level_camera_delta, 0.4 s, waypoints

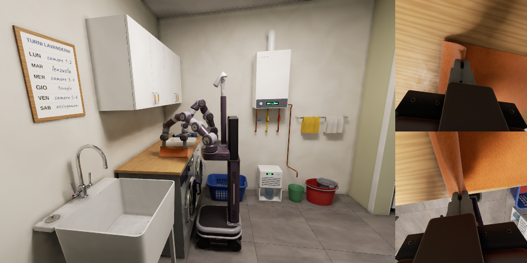R -150 501 1737, -5 100 0, 16 1 99, 5. L -373 498 1776, -22 98 2, 16 1 99, 4. Base. Camera 1484, -1 19 98, 100 3 0

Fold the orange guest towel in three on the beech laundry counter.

R507521549500500500495 L507521549501500501496 B500500500
